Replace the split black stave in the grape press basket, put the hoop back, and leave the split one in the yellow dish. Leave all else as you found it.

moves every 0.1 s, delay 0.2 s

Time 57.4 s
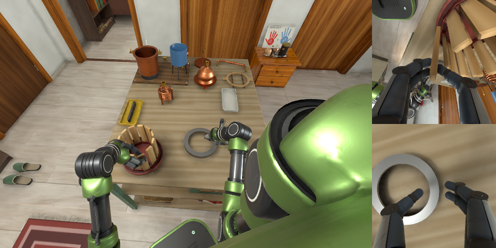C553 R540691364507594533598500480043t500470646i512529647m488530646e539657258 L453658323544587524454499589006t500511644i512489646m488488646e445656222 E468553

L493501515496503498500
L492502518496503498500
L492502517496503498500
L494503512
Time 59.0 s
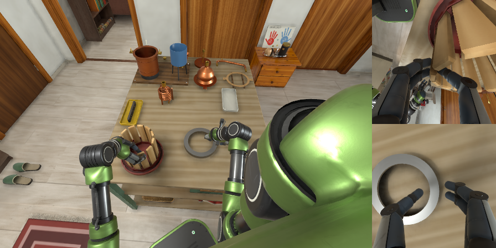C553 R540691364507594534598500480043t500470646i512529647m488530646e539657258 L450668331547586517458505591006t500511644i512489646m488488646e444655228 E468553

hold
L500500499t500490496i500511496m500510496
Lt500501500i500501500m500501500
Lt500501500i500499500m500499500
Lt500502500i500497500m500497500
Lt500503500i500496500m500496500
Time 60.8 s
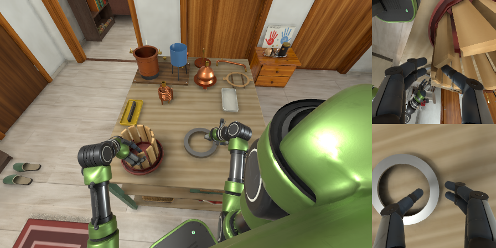C553 R540691364507594533598500480043t500470646i512529647m488530646e539657258 L449666330547586517458505591028t500523646i512478647m488478647e444655228 E468553

L508479507495491491500
L521484516491483484500m500494500
L535487526487474476500
L547486534483466469500
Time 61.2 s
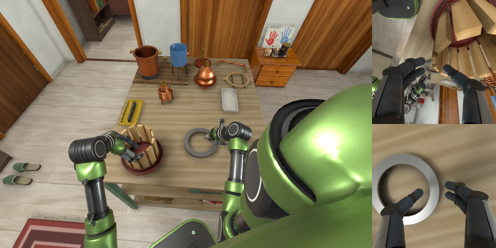C553 R540691364507594534598500480043t500470646i512529647m488530646e539657258 L449657331550585517455508589038t500528646i512473647m488473647e442654233 E468553

L556485541481460464500
L558485543479456462500
L558488542477453461500
L554494540475451462500
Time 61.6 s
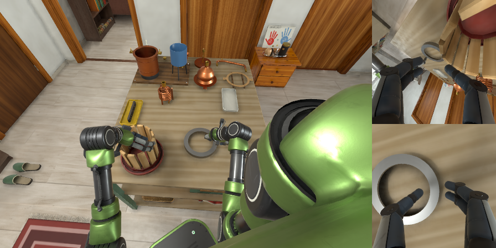C553 R540691364507594534598500480043t500470646i512529647m488530646e539657258 L462653340567571523437537568043t500530646i512470647m488471647e444651242 E468553

L549500537474450462500
L542508534473449464500
L536516530471449465500
L529524526469449467500
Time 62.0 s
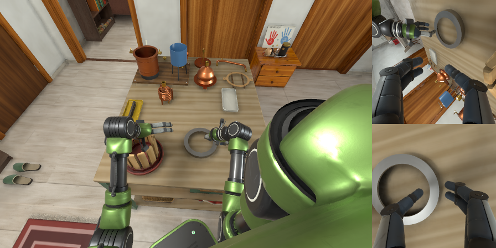C553 R540691364507594533598500480043t500470646i512529647m488530646e539657258 L480650354574550545438576519043t500530646i512470647m488471647e448648249 E468553

L524531522468449469500
L519536518467448471500
L515540515466448473500
L513542512465449474500
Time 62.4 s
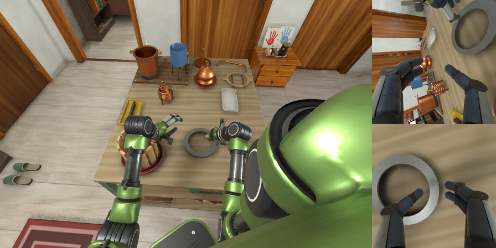C553 R540691364507594533598500480043t500470646i512529647m488530646e539657258 L490656364560543568474590466043t500530646i512470647m488471647e452646252 E468553

L512542510464449475500
L512542508464450476500
L512540507463450477500
L512539506463450477500
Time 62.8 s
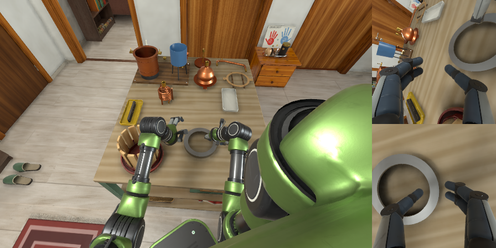C553 R540691364507594534598500480043t500470646i512529647m488530646e539657258 L494669369533557576527571435043t500530646i512470647m488471647e456644255 E468553

L512535505463450478500
L511531504465453480500
L510526503469458482500
L507520501475466486500
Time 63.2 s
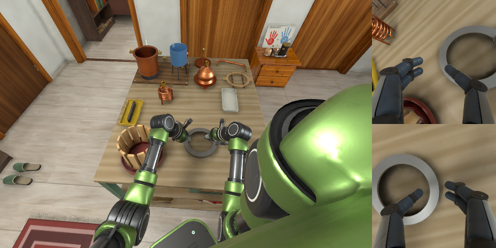C553 R540691364507594533598500480043t500470646i512529647m488530646e539657258 L497682372512579560575532443043t500530646i512470647m488471647e459638264 E468553

L504514500482475490500
L502508499489485493500
L501503498495492496500
hold
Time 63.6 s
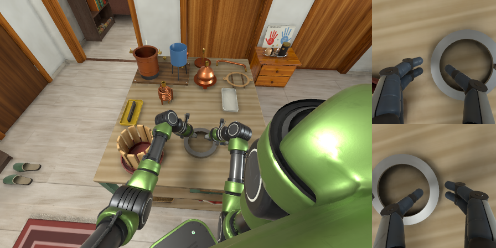C553 R540691363507594533598500480043t500470646i512529647m488530646e539657258 L500690372506593537596504473043t500530646i512470647m488471647e461631271 E468553

hold
L499499499500500500500
hold
hold
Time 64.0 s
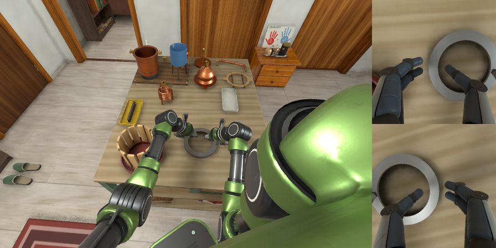C553 R540691363507594533598500480043t500470646i512529647m488530646e539657258 L500691372507594533598500480043t500530646i512470647m488471647e461630272 E468553

hold
R500502499 L500502499
R500506499 L500505498
R500513499 L500513498
R499519499 L500519498
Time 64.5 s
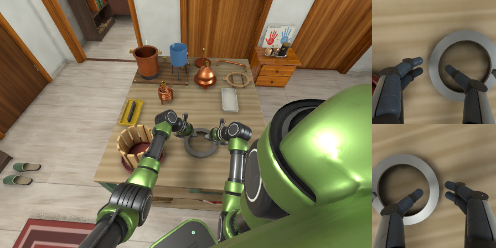C553 R540691363507594534598500480043t500470646i512529647m488530646e539657258 L500691372507594533598500480043t500530646i512470647m488471647e461630273 E468553

R499523499 L500523499
R499524499t500505500i500496500m500496500 L499524499t500495500i500505500m500505500
R500520499t500513500i500488500m500489500 L499520498t500487500i500513500m500512500
R500515499t500513500i500488500m500489501 L499514498t500487500i500513500m500512500
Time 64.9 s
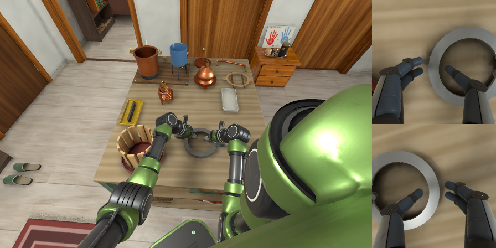C553 R540697364507594533598500480043t500470646i512529647m488530646e539656257 L500697372507594533598500480043t500530646i512470647m488471647e461629273 E468553

Rt500506500i500489500m500489501 Lt500497499i500503499m500502499
Rt500505500i500494500m500495500 L500502499t500489496i500509497m500509497
Rt500503499i500499499m500498499 Lt500497499i500502499m500502499
Rt500508497i500496498m500495498 L500500499t500490497i500509498m500508498
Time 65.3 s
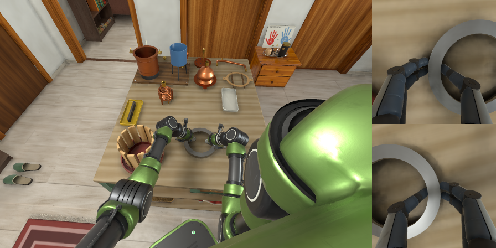C553 R540702364507594534598500480020t500482646i512518647m488519647e539656256 L500702372507594533598500480021t500519646i512481647m488481647e461628275 E468553

Rt500512495i500492497m500492497 Lt500483493i500515495m500513496
Rt500512495i500490497m500491497 Lt500478489i500519493m500517494
Rt500512495i500489496m500490497 Li500517493
Rm500490497 Lt500480491i500516494m500514495
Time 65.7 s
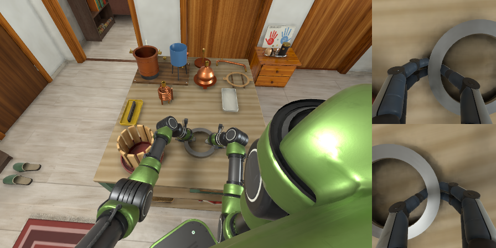C553 R540702364507594533598499480015t500485645i512517646m488517646e539656256 L500703372507594533598500480014t500515644i512484646m488484645e461628275 E468553

R499499499t500512495i500489496m500490497 L500498498t500482491i500515494
R499493499 L500492498t500482492m500513496
R499485499 L500484498i500515495
R499468499 L500468499t500483492
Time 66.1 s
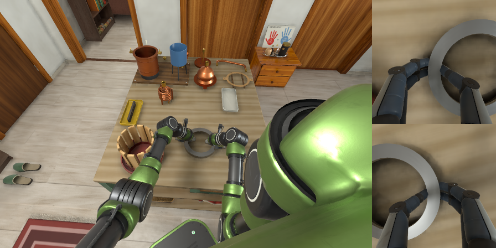C553 R540702364508594533598499480014t500485645i512516646m488517646e538656256 L500703372506594533598501480013t500515644i512484646m488485645e461628275 E468553

R499452499 L500452499
R499438499 L500438498t500484493i500514495m500513496
R500429499 L500429498m500512496
R500425499 L500424499
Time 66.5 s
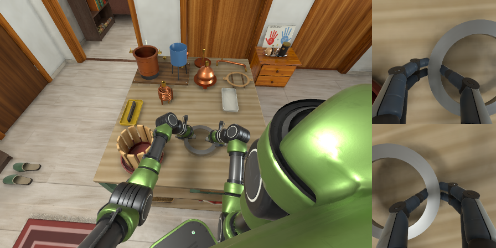C553 R540694363507594533598499480014t500485645i512516646m488517646e539656257 L500694371506594533598501480014t500515644i512484646m488484646e461630272 E468553

R500424499 L500424499t500485494
R500427499 L500426499
R499432499 L500430498
R499445498 L500443498i500513495m500511496
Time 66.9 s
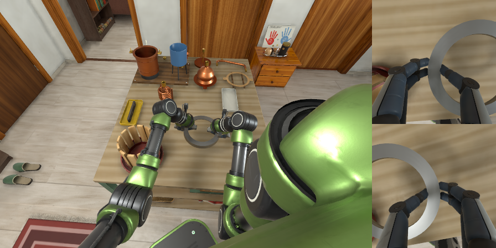C553 R540672363507594533598500480014t500485645i512516646m488517646e540657263 L500672372506594534598501480014t500515644i512484646m488484646e461630272 E468553

R499460498 L500459498t500486494i500512496
R500476498 L500475498t500487494m500510496
Lm500510497
Li500511496
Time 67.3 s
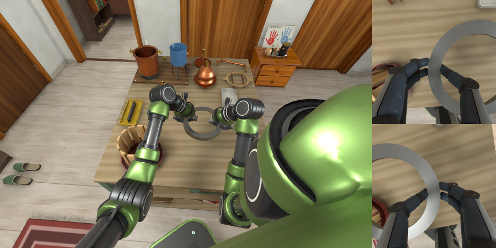C553 R540656363507594533598499480014t500485645i512516646m488517646e541657273 L500655372506594533598501480014t500515645i512484646m488484646e461627275 E468553

hold
R499497498
hold
R498497498500499501500 L499498498
R494498498500498501500 L494498495500499499500
R487498498500496501500 L487498492500497499500
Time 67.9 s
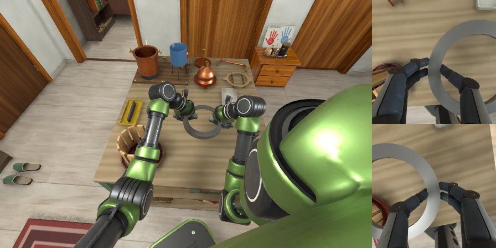C553 R540654363507594533598500480014t500485645i512516646m488516646e542657276 L500653372506594533598501480014t500515645i512484646m488484646e461627275 E468553

R473498497500493500500 L472498486500493499500
R460498496500489500500 L458498480500489499500
R446497495500485500500 L445497474500485499500
R438498494501483501500 L437497470500483500500
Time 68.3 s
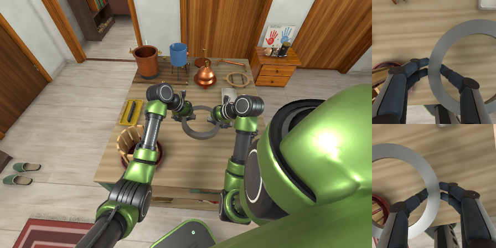C553 R537654363506594533599500483014t500485645i512516646m488517646e541657276 L496653370505594533598500483014t500515645i512484646m488484646e460629274 E468553

R432498494501482501500 L432498468500482500500
R431498493500481501500 L432498467500481500500
R430498494500481501500 L432498467500481500500
R429497494500481501500 L433498467500481500500
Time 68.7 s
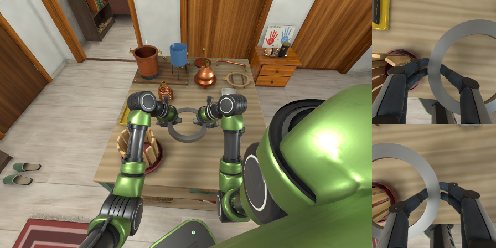C553 R519654362501594534600499500014t500486645i512516646m488517646e540656277 L478653362500594534600500499014t500515645i512484646m488484646e453637265 E468553

R428498494500481501500 L433498467500481500500
R427497494500481501500 L433498467500481499500
R426498493500480502500 L434498467500481499500
R426497493500481502500 L435498468500481500500
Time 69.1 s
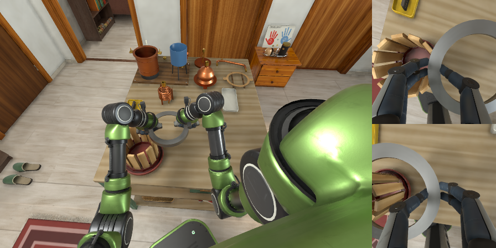C553 R497654361494594533598499520014t500486645i512516646m488517646e536656281 L457653353493594533598501519014t500515644i512483646m488484646e446644256 E468553

R430498493500482502500 L439498470500482500500
R436498493500484501500 L445498473500483500500
R450498494500487501500 L458498478500487500500
R464497495500490501500 L470498484501491500500
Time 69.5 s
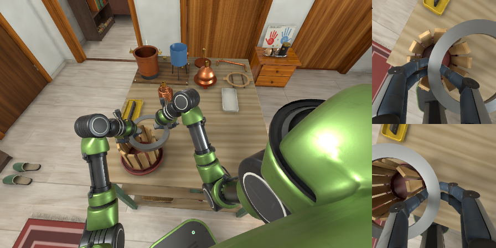C553 R475654359487594531592499539014t500486645i512516646m488517646e530654288 L437653343487594531592500539014t500515645i512483646m488484646e441648248 E468553

R480497497 L484498491501495500500
hold
L498497498
hold
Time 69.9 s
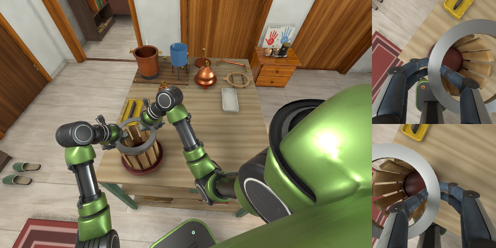C553 R461654358483594529586499550014t500486645i512516646m488517646e524652292 L426654338483594529587500549014t500515644i512483646m488484646e438650243 E468553

R500498498
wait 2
R500500498 L501500499
R500502499 L501502499
R501507499 L501507499
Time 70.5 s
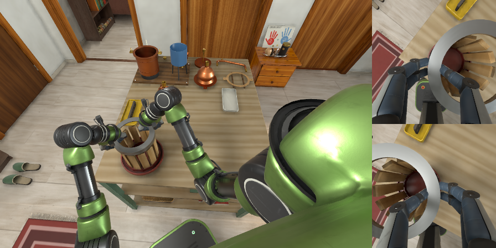C553 R460654358483594529586500551014t500486645i512516646m488517646e524652292 L425653337482594529586500550014t500515645i512484646m488484646e438650243 E468553

R501511498 L501512498
R501516498500500500500 L501516498500500499500
R500518498t500511495m500491497 L501518498
R500517498 L501518499
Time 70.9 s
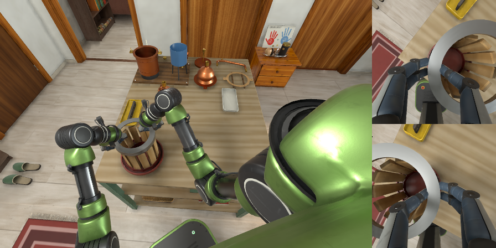C553 R460656358483594529586500551014t500486645i512516646m488517646e524652291 L425655337482594529586500550014t500515645i512484646m488484646e438650242 E468553

R500515498500500500500 L500517499
R501512498 L501513499
R501509498 L501509498
L501504498
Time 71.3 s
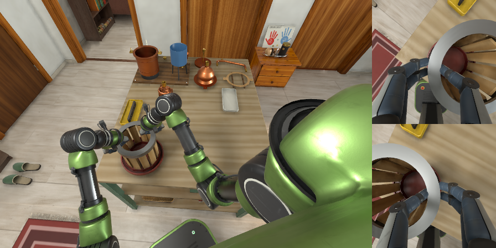C553 R460662358483594529586499551014t500485645i512516646m488517646e526653289 L425662337483594529586500550014t500515644i512484646m488484646e439651239 E468553

hold
hold
hold
R500499499t500506498i500494498m500495499 L500500499t500494498i500506498m500505498
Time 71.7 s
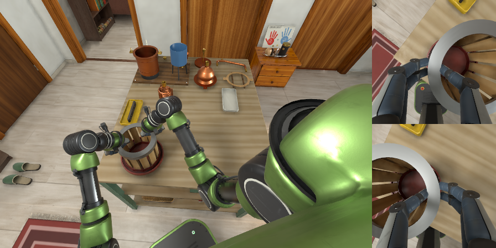C553 R460664358484594529586499551014t500485645i512516646m488517646e527654288 L425664337483594529586500550014t500515644i512484646m488484646e439652238 E468553

Rt500499500i500499500m500500501 Lt500499500i500500501m500500501
Rt500499500i500502500m500502500 Lt500501500i500498500m500498500
Rt500498500i500503500m500503500 Lt500502500i500497500m500497500
Rt500497500i500504500m500504500 Lt500504499i500497499m500497499
Rt500491500i500507500m500508500 Lt500509500i500492500m500492500
Rt500487500i500510500m500509500 Lt500512500i500490500m500490500
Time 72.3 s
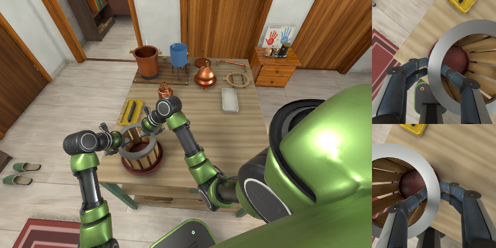C553 R460664358483594529586499551019t500483645i512519646m488519646e527654288 L425665338483594529586500550019t500517645i512481646m488481646e439652238 E468553

Lm500492501
Rm500504500
Rm500502500 Lm500498500
R500497499 L501497499t500501501
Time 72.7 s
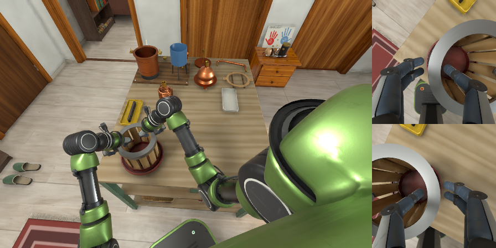C553 R460664358483594529586500551040t500471645i512528646m488528647e527654288 L425665338483594529586500550040t500529645i512472646m488472646e439652238 E468553

R500494499 L501494499m500499500
R500487499 L501486499
R500478499 L500478499
R501472499 L499472498
R503472500 L498472496
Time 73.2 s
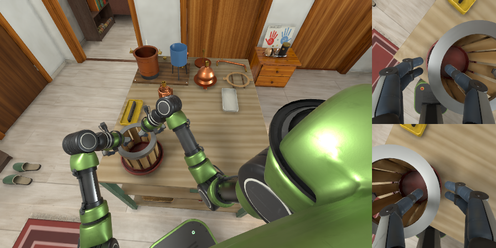C553 R460663358483594529586500551043t500469645i512529646m488529647e526653288 L425663338483594529586500550043t500531646i512471646m488471647e439652239 E468553

R510477505t500491500i500509500m500509500 L494475490t500508500i500492500m500492500
R520485511t500487500i500514500m500514500 L488481481t500514500i500486500m500486500
R531492518i500512500 L480486468
R540496524 L473488457
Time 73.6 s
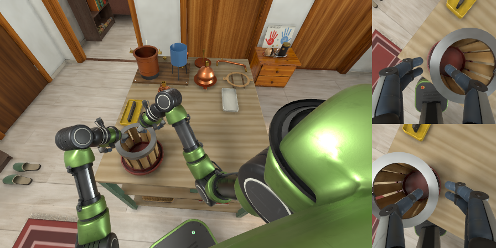C553 R461655359483594529586500551046t500468645i512531646m488531647e524652292 L425655337483594529586500550046t500532646i512469646m488469647e438650242 E468553

R540498524 L468489450
R534499520 L467489449m500499500
R523499513 L471491455
L478493465
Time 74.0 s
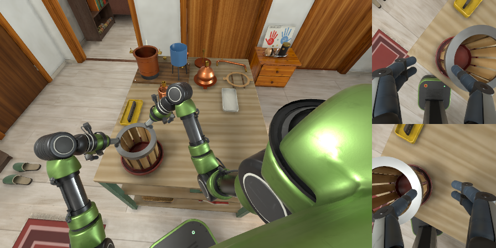C553 R471653365483594529586500551068t500457645i512542646m488543647e527652295 L417651326483594530587499550070t500544646i512457646m488457647e436652237 E468553

L485495477
hold
L497499494
hold
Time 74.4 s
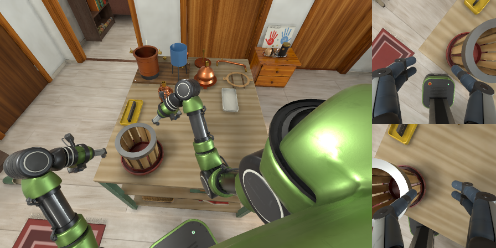C553 R477653369483594529586500551069t500457645i512543646m488543647e528651297 L409648314483594530587499550070t500544646i512457646m488457647e435653231 E468553

hold
hold
hold
hold
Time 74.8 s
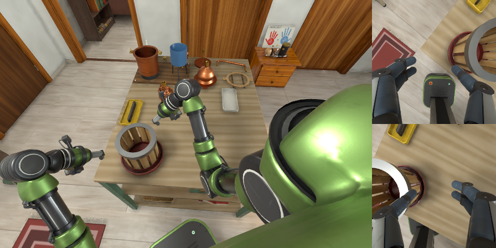C553 R477653369483594529586500551069t500457645i512543646m488543647e528651297 L408648312483594529587500550070t500544646i512457646m488457647e434653231 E468553

hold
hold
hold
hold
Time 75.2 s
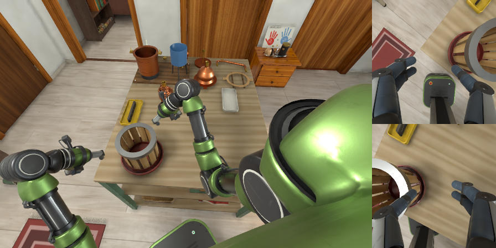C553 R477653369483594529586500551069t500457645i512543646m488543647e528651297 L408648312483594529586500550070t500544646i512457646m488457647e434653231 E468553

hold
hold
hold
hold
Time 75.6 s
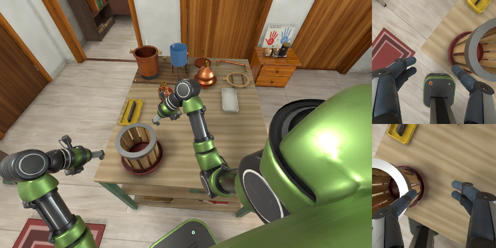C553 R477653369483594529586500551069t500457645i512543646m488543647e528651297 L408648312483594529586500550070t500544646i512457646m488457647e434653231 E468553

done
